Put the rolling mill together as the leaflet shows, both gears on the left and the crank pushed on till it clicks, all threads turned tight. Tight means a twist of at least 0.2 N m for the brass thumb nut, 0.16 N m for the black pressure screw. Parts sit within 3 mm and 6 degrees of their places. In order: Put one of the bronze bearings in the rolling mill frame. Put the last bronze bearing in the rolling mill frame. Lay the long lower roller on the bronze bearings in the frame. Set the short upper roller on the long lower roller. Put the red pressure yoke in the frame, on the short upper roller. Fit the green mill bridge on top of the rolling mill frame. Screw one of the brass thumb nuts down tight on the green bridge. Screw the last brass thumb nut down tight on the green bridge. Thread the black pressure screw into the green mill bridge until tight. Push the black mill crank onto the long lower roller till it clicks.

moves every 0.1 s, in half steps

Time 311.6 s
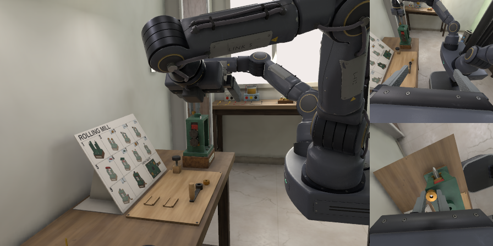C512 R512563604501600500577499436024e588506589 L518523417539547579590498457110e572483382

R502498497500612500500
R502498497500600500500
R502498497500562500500
R502498497500522500500
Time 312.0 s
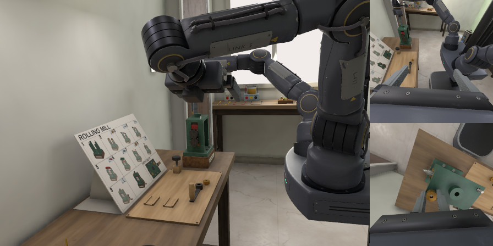C512 R512563604501600500520499402024e588503587 L518523417539547579590498457110e572483382

hold
hold
R502498497500498500510
R502498497500498500508
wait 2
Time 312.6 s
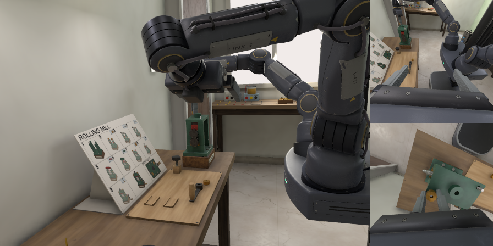C512 R512563604501600499518499402031e588503587 L518523417539547579590498457110e572483382

hold
R502498501500500500500
R502500501500490500500
R503500499500450500500
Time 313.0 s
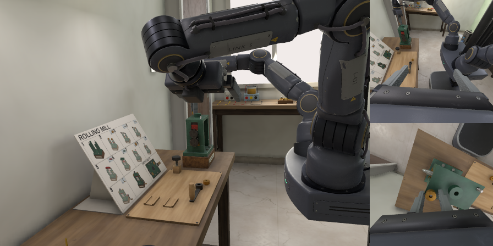C512 R512563604501600500526499403032e588503587 L518523417539547579590498457110e572483382

R503498499500412500500e500518512
R503498502500396500500
R503500502500392500500
R502500501500392500500
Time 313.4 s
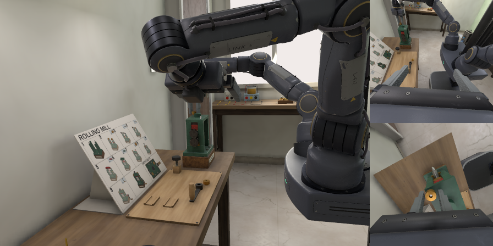C512 R512563604501600500586499449032e588506590 L518523417539547579590498457110e572483382

R503500499500392500500
R503498499500392500500
R501498498498392499500
R500498500498390499500
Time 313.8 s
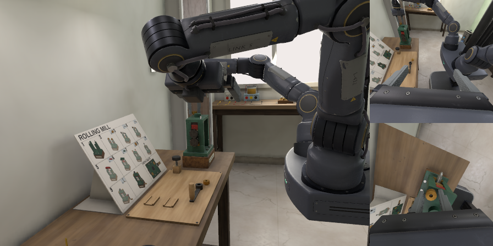C512 R512563604502600500597498526032e588509591 L518523417539547579590498457110e572483382

R502500501499394502500
R504498500499390502500
R503498499500392500500
R501498498500390500500
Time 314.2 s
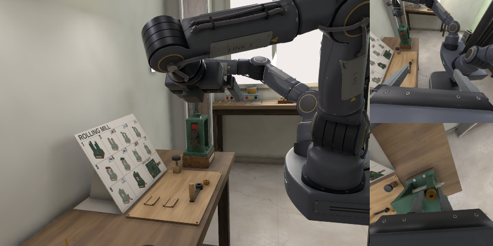C512 R512563604501600501548499588032e589511592 L518523417539547579590498457110e572483382

R500500500500392500500
R502500501500392500500
R503498499497392501500
R503498499500392500500e499518509
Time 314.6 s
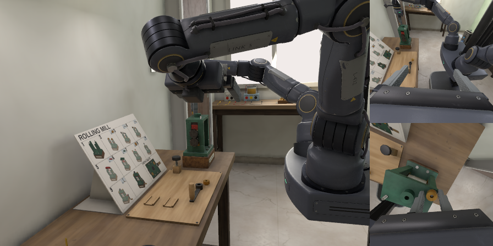C512 R512563604500600500470500596032e589513594 L518523417539547579590498457110e572483382

R503498499500392500500
R503500499500390500500
R502498501500394500500
R503498499498394499500
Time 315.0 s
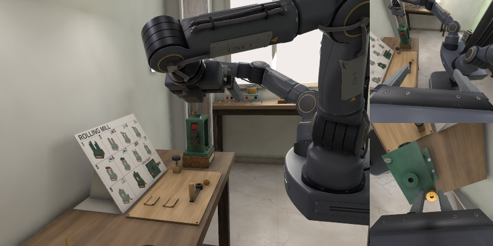C512 R512563604500600501410500544032e589516595 L518523417539547579590498457110e572483382

R503498499498392499500
R502500501499392502500
R501500498499392502500
R503500499500392500500
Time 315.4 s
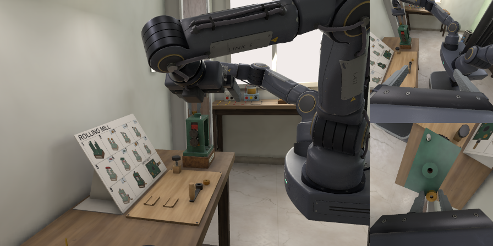C512 R512563604500600500406500466032e589518596 L518523417539547579590498457110e572483382

R503498499500402500500
R503498499500442500500
R503498499500480500500
hold
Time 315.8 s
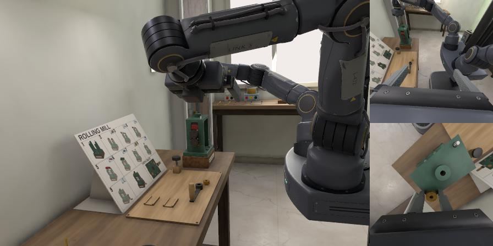C512 R512563604500600500424500435032e589518596 L518523417539547579590498457110e572483382

R500498500500500500490
hold
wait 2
R501498498500500500496
hold
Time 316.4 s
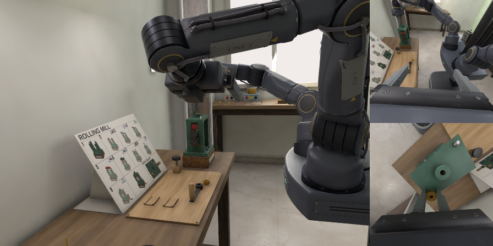C512 R512563604500600500424500435024e588518596 L518523417539547579590498457110e572483382

R503498499500510500500
R503500499500550500500
R503500499500588500500
R503500499500604500500e498498499
